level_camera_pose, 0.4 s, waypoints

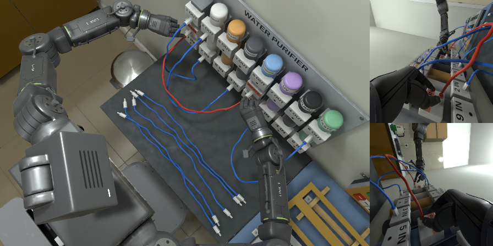R 205 1043 348, 11 55 83, -62 -61 49, 5, tips 16 28 104, 13 54 106, 6 38 53, -9 36 47, -18 35 43. L -18 1039 594, 76 63 14, -58 57 58, 7, tips 13 -25 105, 13 -51 106, 6 -38 53, -8 -36 47, -18 -35 42. Base. Camera 1286, 0 97 26, 100 0 0
R551761337511555583438439549005t500500500i500500500m500500500r500500500l500500500 L496760399576563514442557558007t500500500i500500500m500500500r500500500l500500500 B500500500

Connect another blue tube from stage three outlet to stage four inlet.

R551761337511554583437439548012t499495500i500503500m500499508r500498506l500499503 L495760399576563514442557558013t499503500i500495499m500501506r500501506l500502505 B500501500
